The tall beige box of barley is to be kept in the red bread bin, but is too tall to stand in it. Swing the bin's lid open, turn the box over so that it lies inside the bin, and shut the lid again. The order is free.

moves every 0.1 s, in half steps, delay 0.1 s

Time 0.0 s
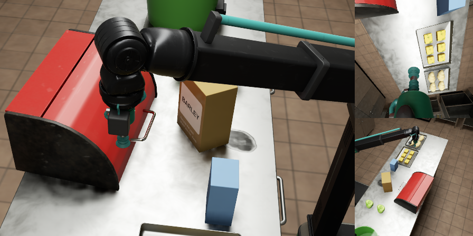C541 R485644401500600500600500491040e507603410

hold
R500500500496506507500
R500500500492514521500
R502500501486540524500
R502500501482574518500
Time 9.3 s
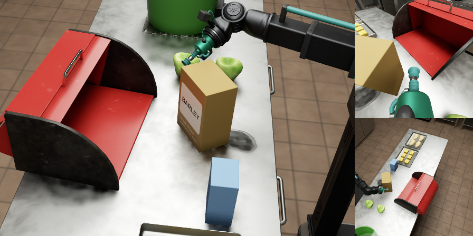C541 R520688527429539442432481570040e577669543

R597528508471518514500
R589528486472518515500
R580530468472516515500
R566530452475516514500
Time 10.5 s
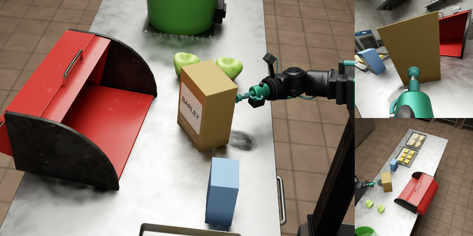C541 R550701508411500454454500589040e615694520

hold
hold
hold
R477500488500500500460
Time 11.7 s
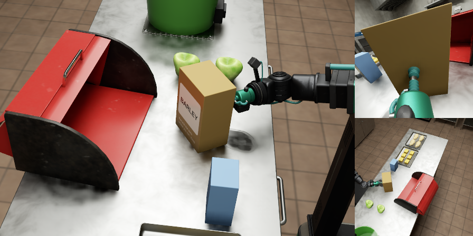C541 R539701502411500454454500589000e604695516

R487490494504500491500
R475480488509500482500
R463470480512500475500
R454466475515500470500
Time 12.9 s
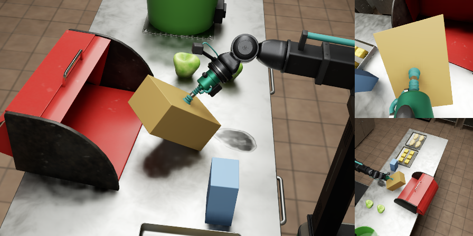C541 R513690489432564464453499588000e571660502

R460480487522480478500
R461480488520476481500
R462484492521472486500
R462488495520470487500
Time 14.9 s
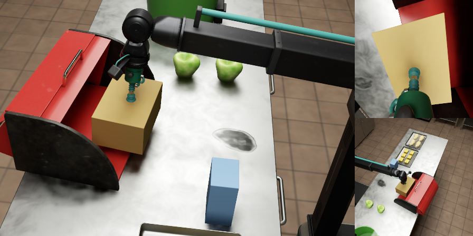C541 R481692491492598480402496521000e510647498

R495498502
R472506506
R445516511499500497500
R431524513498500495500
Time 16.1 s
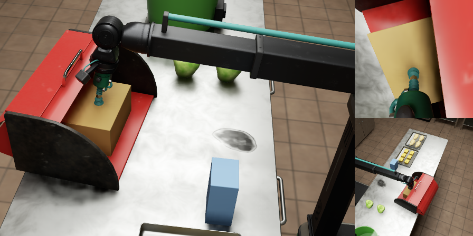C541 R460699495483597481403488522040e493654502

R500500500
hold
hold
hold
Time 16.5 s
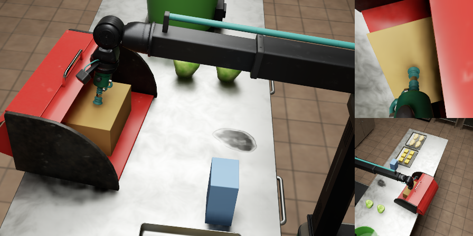C541 R460699496483597481403487522040e493654502

R509478504
R517454511
R523428529507500499500
R519418552515502501500
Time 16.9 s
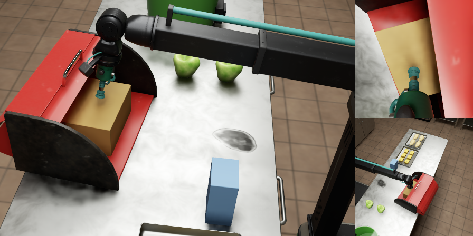C541 R463691498483597483403487522040e496646504

R503418571520502501500
R481428580522502500460
R454450584522502500500
R441476578518502500500
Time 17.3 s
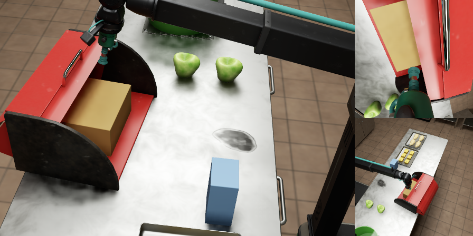C541 R460676515483599499404484521040e492633512

R456504552512500499500
R480526517
R496530500
R498524499
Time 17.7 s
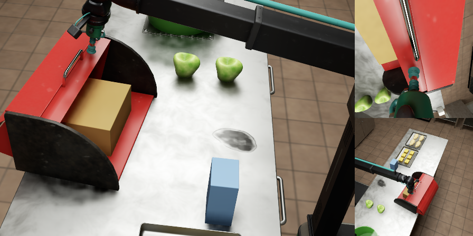C541 R454679521484599503403483520000e486634516

hold
R500508500
hold
hold
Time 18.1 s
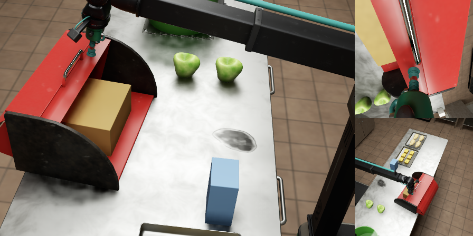C541 R453680521484599504403483520000e486636516

R520510496502500510500
R542512492504500520500
R564522487505500529500
R577530484507500535500
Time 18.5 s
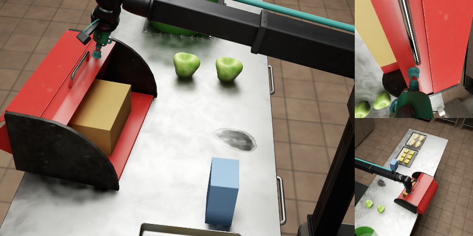C541 R459681520474596505406473520000e493637514

R580540484508500538500
R574548485508500538500
R567556486506500537500
R562562488506500538500
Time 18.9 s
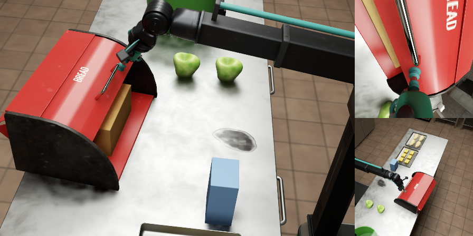C541 R476690516445583512419444517000e527652507

R554568491506500537500
R546574492506500537500
R539578493508500538500
R531580495506500537500
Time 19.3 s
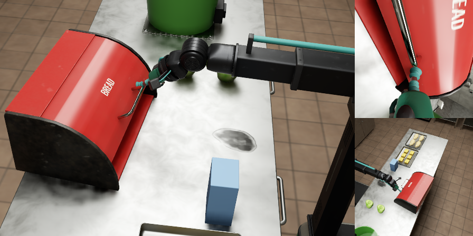C541 R487704514424563516439422513000e548673503

R521572497505500529500
R512558499504502524500
R504542500503500517500
R502532501501500512530
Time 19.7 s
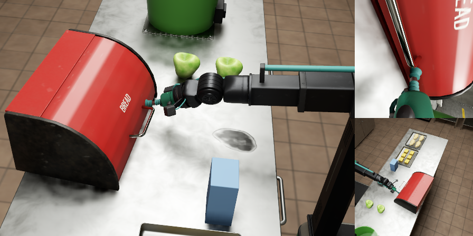C541 R491716513413545518455411509000e557691501

R499516502500500504500
hold
hold
R497504501
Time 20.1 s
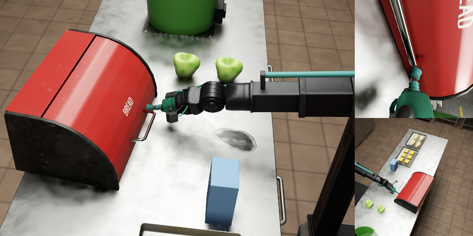C541 R491718514412543519458410509040e558693501

hold
hold
hold
R521482495
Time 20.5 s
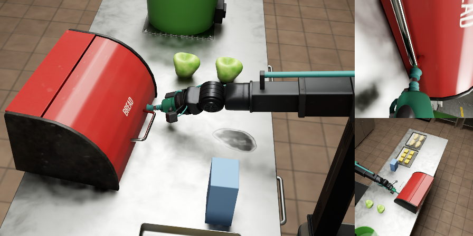C541 R491718514412544519457410509040e558693501

R542460492
R552434490
R547416490
R542402492
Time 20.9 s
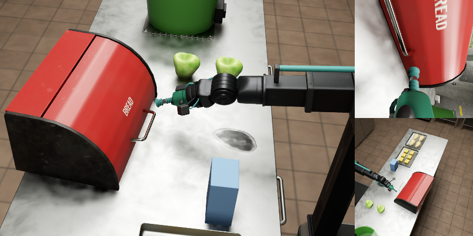C541 R500706512412544518457410509040e567682499

R539398493
R538396492
R535406493
R522444495
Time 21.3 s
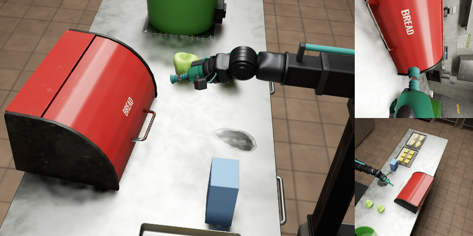C541 R508684510412544518457410509040e576664498

R508478497
R498498499
hold
hold
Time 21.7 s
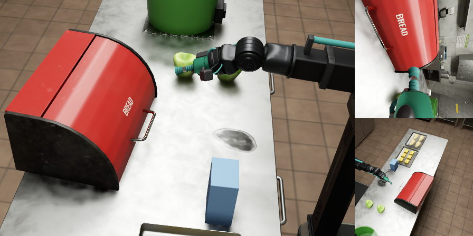C541 R509682510412544518457410509040e577662497

hold
hold
hold
hold
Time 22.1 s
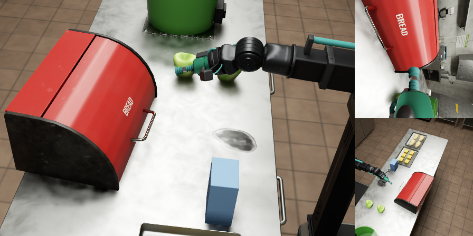C541 R509682510412544519457410509040e577662497

hold
hold
hold
hold
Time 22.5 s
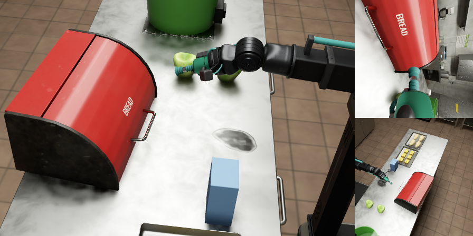C541 R509682510412544519457410509040e577662497

hold
hold
hold
hold
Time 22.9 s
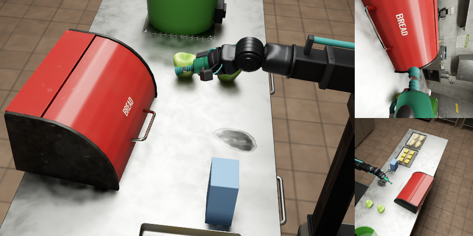C541 R509682510412544519457410509040e577662497

done
